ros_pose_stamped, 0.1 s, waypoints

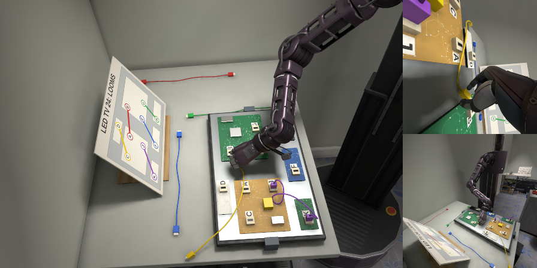R 433 -384 61, -16 -47 -87, 95 -33 1, 13, tips 12 21 105, 13 58 105, 5 36 62, -8 34 56, -18 33 50. Base. Camera 1019 -71 1040, -50 -38 -78, -55 83 -6
pose: {position: {x: 0.4328, y: -0.3837, z: 0.0606}, orientation: {x: 0.787, y: 0.560, z: -0.208, w: 0.152}}
gripper: {position: 0.0133}
thumb: {thumb_x: 0.0125, thumb_y: 0.0210, thumb_z: 0.1046}
index: {index_x: 0.0127, index_y: 0.0575, index_z: 0.1054}
middle: {middle_x: 0.0054, middle_y: 0.0362, middle_z: 0.0624}
ring: {ring_x: -0.0082, ring_y: 0.0339, ring_z: 0.0558}
little: {little_x: -0.0181, little_y: 0.0326, little_z: 0.0505}
base: {forward: 0.0000, left: 0.0000, turn_left: 0.000}

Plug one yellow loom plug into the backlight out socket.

pose: {position: {x: 0.4339, y: -0.3853, z: 0.0586}, orientation: {x: 0.787, y: 0.560, z: -0.208, w: 0.152}}
gripper: {position: 0.0046}
thumb: {thumb_x: 0.0125, thumb_y: 0.0270, thumb_z: 0.1046}
index: {index_x: 0.0127, index_y: 0.0525, index_z: 0.1054}
middle: {middle_x: 0.0053, middle_y: 0.0362, middle_z: 0.0625}
ring: {ring_x: -0.0082, ring_y: 0.0339, ring_z: 0.0559}
little: {little_x: -0.0180, little_y: 0.0326, little_z: 0.0505}
base: {forward: -0.0001, left: -0.0001, turn_left: -0.001}
